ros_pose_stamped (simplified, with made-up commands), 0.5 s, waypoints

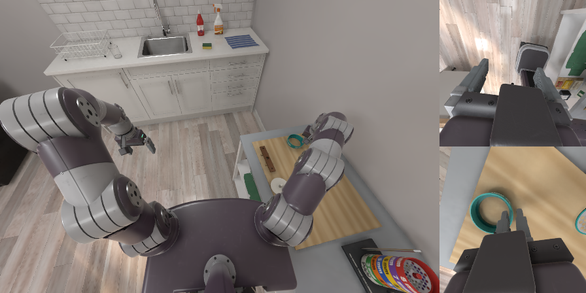R 504 -567 68, 16 -13 -98, -64 -77 0, 17. L 390 330 232, 0 0 -100, 0 -100 0, 94. Base. Camera 14 -6 802, 55 -3 -83, -6 -100 0
right_pose: {position: {x: 0.5036, y: -0.5671, z: 0.0683}, orientation: {x: 0.935, y: -0.341, z: 0.097, w: 0.035}}
right_gripper: {position: 0.0167}
left_pose: {position: {x: 0.3901, y: 0.3298, z: 0.2315}, orientation: {x: -1.000, y: 0.000, z: 0.001, w: 0.000}}
left_gripper: {position: 0.0940}
base: {forward: 0.0000, left: 0.0000, turn_left: 0.000}

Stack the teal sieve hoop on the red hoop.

right_pose: {position: {x: 0.5076, y: -0.5659, z: 0.0318}, orientation: {x: 0.934, y: -0.341, z: 0.101, w: 0.035}}
left_pose: {position: {x: 0.3895, y: 0.3300, z: 0.2317}, orientation: {x: -1.000, y: 0.000, z: 0.001, w: 0.000}}
